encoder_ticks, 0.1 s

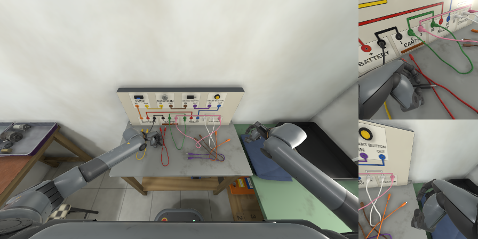R joints -19 61 -5 129 31 -61 79, 474 -351 168, 12 35 -93, 82 -56 -10, 11, tips 18 27 107, 26 65 109, 6 44 75, -13 40 67. L joints 18 45 -48 96 46 -39 40, 529 136 -2, -20 -38 -90, -97 19 14, 2, tips 18 -32 107, 25 -58 107, 6 -43 74, -13 -40 66. Torso joints 747. Base. Head 0 49. Camera 127 0 699, 66 0 -75, 0 -100 0
1828,2743,1996,3521,2395,1357,2948,11,18,27,107,26,65,109,6,44,75,-13,40,67,2247,2557,1502,3137,2570,1603,2505,2,18,-32,107,25,-58,107,6,-43,74,-13,-40,66,747,0,0,2048,2049,2602

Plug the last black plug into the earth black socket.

1831,2744,1994,3519,2396,1356,2948,11,18,27,107,25,65,108,6,44,76,-13,40,66,2247,2556,1500,3132,2573,1604,2502,5,17,-31,108,25,-63,109,6,-43,75,-13,-40,67,746,0,0,2048,2051,2603
